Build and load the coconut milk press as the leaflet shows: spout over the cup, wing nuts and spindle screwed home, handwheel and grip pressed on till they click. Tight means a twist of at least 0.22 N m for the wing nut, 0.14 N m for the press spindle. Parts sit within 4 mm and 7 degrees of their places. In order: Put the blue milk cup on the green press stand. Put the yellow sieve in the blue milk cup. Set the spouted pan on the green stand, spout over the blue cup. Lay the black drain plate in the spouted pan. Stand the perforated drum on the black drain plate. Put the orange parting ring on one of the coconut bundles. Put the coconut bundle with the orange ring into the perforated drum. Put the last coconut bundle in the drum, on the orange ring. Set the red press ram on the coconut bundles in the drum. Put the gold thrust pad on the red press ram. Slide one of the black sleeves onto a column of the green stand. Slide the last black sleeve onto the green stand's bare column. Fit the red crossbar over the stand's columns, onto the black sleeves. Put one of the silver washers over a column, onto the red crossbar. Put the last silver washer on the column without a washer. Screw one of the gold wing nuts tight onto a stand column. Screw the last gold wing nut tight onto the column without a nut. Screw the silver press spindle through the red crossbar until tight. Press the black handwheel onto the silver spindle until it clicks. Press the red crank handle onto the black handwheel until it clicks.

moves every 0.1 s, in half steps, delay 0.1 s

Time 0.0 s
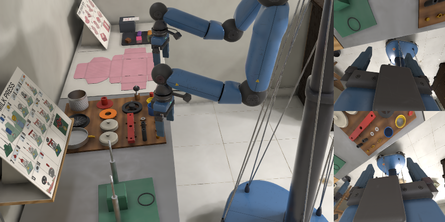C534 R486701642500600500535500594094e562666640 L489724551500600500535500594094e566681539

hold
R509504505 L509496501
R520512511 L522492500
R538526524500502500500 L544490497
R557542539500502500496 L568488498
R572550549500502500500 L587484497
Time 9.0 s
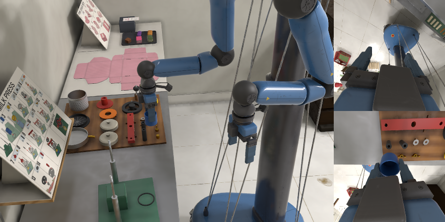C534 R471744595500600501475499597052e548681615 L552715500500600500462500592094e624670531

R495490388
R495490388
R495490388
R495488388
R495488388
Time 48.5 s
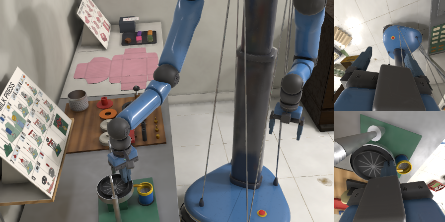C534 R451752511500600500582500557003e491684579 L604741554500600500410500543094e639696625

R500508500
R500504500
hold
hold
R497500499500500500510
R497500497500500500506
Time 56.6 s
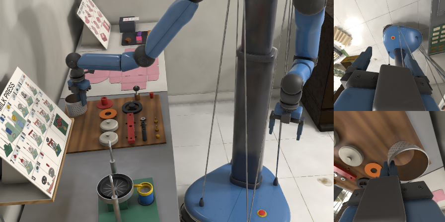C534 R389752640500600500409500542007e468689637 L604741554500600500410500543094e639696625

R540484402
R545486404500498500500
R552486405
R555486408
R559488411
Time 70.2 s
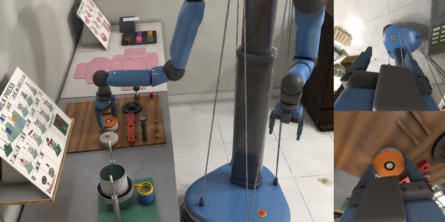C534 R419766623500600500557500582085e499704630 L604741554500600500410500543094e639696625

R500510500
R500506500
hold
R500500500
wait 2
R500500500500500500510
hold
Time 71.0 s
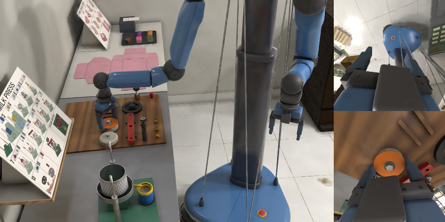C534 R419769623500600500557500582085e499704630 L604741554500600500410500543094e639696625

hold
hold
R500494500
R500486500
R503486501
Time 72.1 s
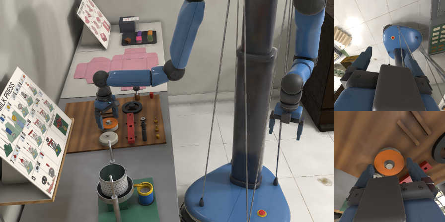C534 R419767623500600500557500582094e499704630 L604741554500600500410500543094e639696625

hold
R500500500500500500460
R500500500500500500460
R500498500500500500460
R500498500500500500460
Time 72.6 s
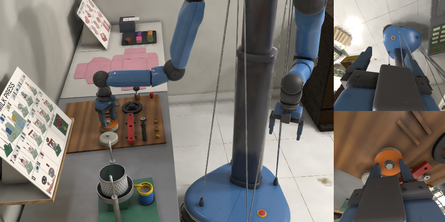C534 R419767623500600500557500582047e499704630 L604741554500600500410500543094e639696625

R500500500500500500467
hold
hold
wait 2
R500480500
R501458497
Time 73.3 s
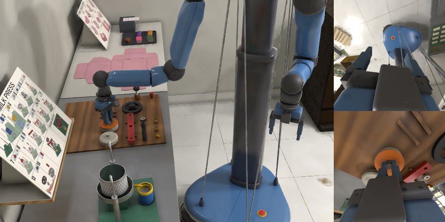C534 R419766623500600500557500582016e499704630 L604741554500600500410500543094e639696625

R506434483
R511418463
R518424439
R522440416
R521456403
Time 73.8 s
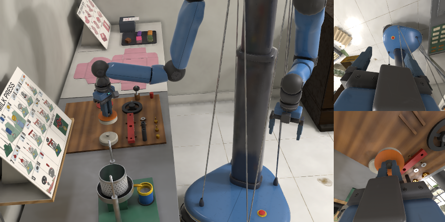C534 R421749615499600500557500582016e499704628 L604741554500600500410500543094e639696625

R519464397
R515470394
R511474394
R508474393
R502474393
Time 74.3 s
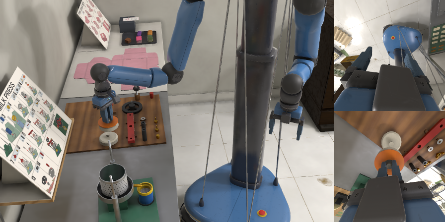C534 R426740587500600500557500582016e496703620 L604741554500600500410500543094e639696625

R496472394
R489470394
R485468394
R482466397
R480466398
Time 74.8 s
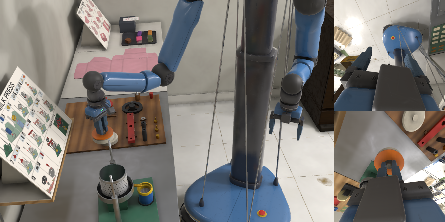C534 R425733558500600500557500582016e486695604 L604741554500600500410500543094e639696625

R480466398
R484464396
R488466397
R503470397
R522474400
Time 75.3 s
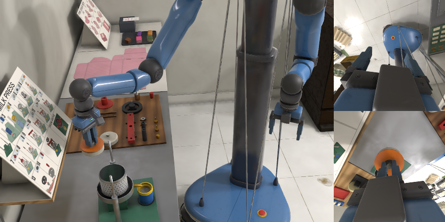C534 R420724530500600500557499582016e476679585 L604741554500600500410500543094e639696625

R547484409
R568494423
R574504444
R567510464
R548512480
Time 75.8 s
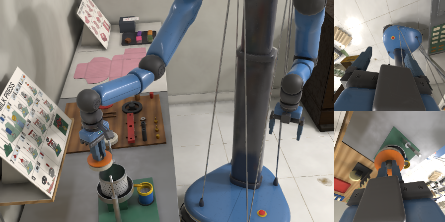C534 R433721507500600500557500582016e480670572 L604741554500600500410500543094e639696625

R529508491
R516504496
R506502500
hold
R500498500
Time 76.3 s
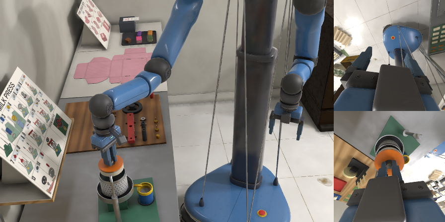C534 R441723504500600500557500582016e484672571 L604741554500600500410500543094e639696625

hold
hold
hold
R502506499
R501512497
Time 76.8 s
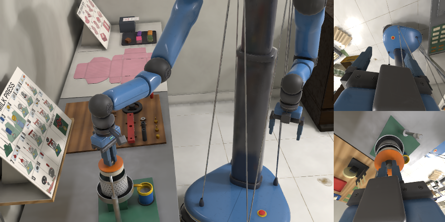C534 R441723504500600500557500582016e484672571 L604741554500600500410500543094e639696625

R499514498
R500512500
R501512502
R501514502
R500520500
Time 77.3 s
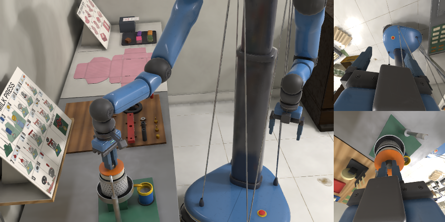C534 R441727504500600500557500582016e484672571 L604741554500600500410500543094e639696625

R500528500
R500542500
R500556500
R500556500
R500550500
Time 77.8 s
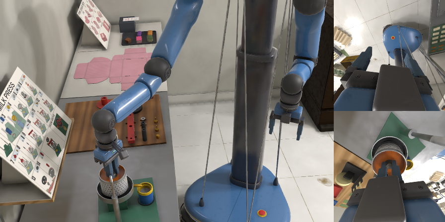C534 R441739504500600500557500582016e484672571 L604741554500600500410500543094e639696625

R500534500
R500518500
R500508500
R500506500
hold
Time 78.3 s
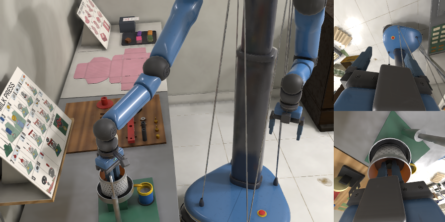C534 R441746503500600500557500582016e483670570 L604741554500600500410500543094e639696625

hold
hold
R501500502500500500513
hold
hold
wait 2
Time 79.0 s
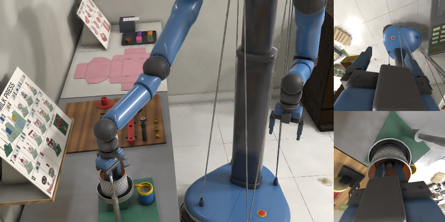C534 R441747504500600500557500582029e483670569 L604741554500600500410500543094e639696625

hold
R500488500
R500468500
R495444504
R486420508500498500500
R466416523500490500500
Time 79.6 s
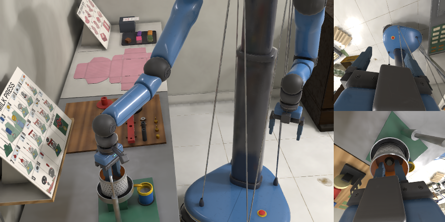C534 R441740504500600500557500582029e484672571 L604741554500600500410500543094e639696625

R443432541502480499500
R430458561502474499500
R430482578500472500500
R446506591500472500500
R466522596502474499500
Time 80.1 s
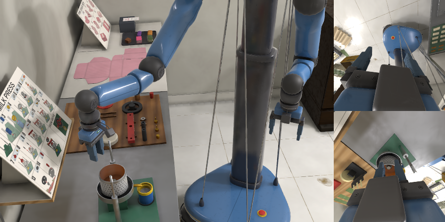C534 R426725517500600499541501591029e477674578 L604741554500600500410500543094e639696625

R481534601502474499500
R492540603500472500500
R498544600500472500500
R500544600503474501500
R500544601503474501500
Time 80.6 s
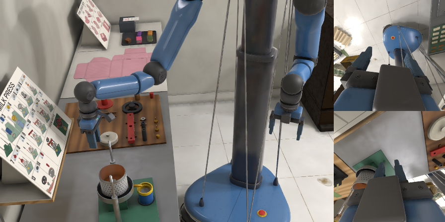C534 R421734544500600499516501599029e480689596 L604741554500600500410500543094e639696625

R502544601500474500500
R502544601500474500500
R502544601502472499500
R501544599502472499500
R501544599500474500500
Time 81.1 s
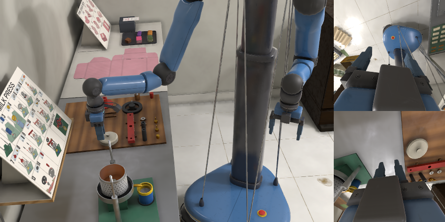C534 R421746572500600500491500600029e489699612 L604741554500600500410500543094e639696625

R501542592501476502500
R503538581501478502500
R502530564502482499500
R500522543502488499500
R500512522500494500500
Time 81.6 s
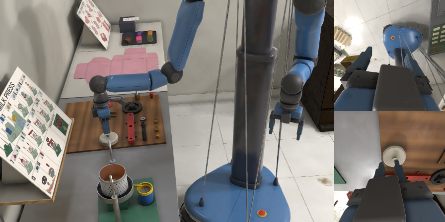C534 R422757595500600500469500595029e496703623 L604741554500600500410500543094e639696625

R501506508
hold
hold
hold
hold
R498518501
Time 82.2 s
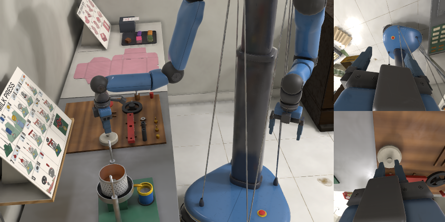C534 R422759598500600500467501594029e497704624 L604741554500600500410500543094e639696625

R498536501
R500536500
R500524500
R500514500501498502500
R500508500
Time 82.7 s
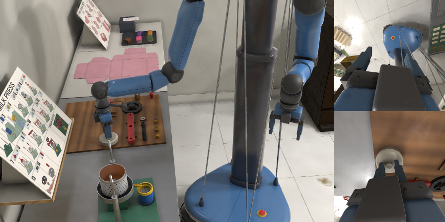C534 R421766598500600500466500594029e497704624 L604741554500600500410500543094e639696625

R502504499500500500500
R502502499
R500502500
R500502500500500500470
R500500500
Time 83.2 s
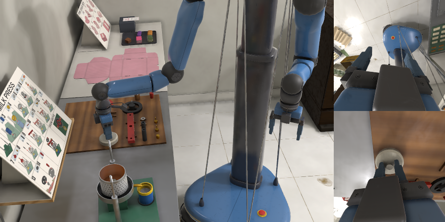C534 R422767598500600500466500594029e497704624 L604741554500600500410500543094e639696625

hold
hold
hold
hold
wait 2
R501482497
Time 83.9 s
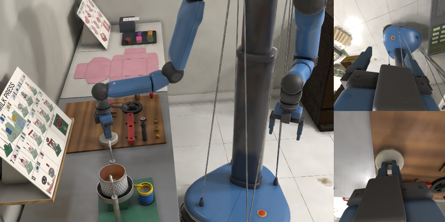C534 R422767598500600500466500594016e497704624 L604741554500600500410500543094e639696625

R502466488
R508456460
R513450430
R513450410
R511454405
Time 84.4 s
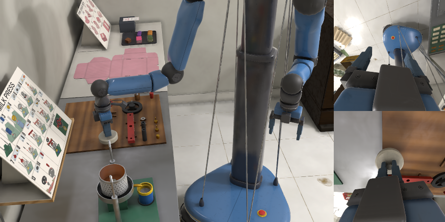C534 R423759590500600500466500594016e497703621 L604741554500600500410500543094e639696625

R508458404
R506456403
R499452403
R496450405
R490448407
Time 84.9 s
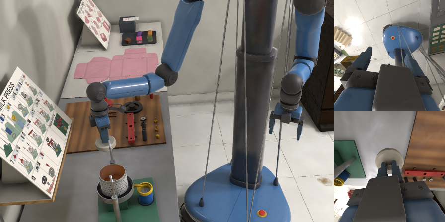C534 R425746563500600500466500594016e490698609 L604741554500600500410500543094e639696625

R486448408
R483446410
R483444412
R485442411
R493444410
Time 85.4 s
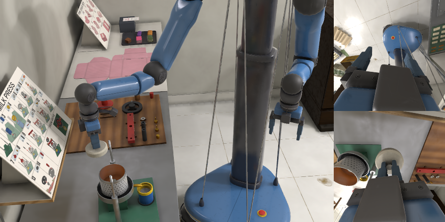C534 R421732538500600500466500594016e479686592 L604741554500600500410500543094e639696625

R508448408
R526458410
R551474419
R571490430
R574504448
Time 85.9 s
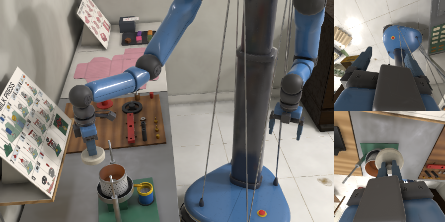C534 R426720513500600500466500594016e476670575 L604741554500600500410500543094e639696625

R565512463
R546516479
R526516489
R512510497
R504504500
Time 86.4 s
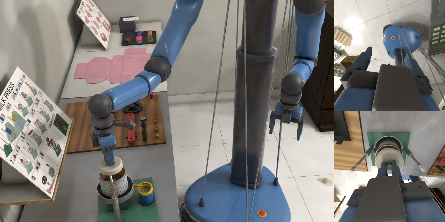C534 R441724504500600500466500594016e484672571 L604741554500600500410500543094e639696625

hold
R500498500
hold
hold
hold
R499506498
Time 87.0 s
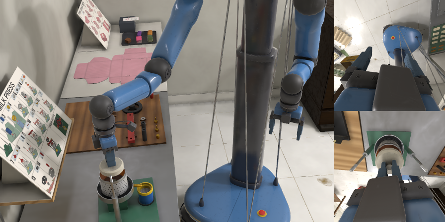C534 R441724504500600500466500594016e484672571 L604741554500600500410500543094e639696625

R498512496
R499514498
R500512500
R500514500
R500514500
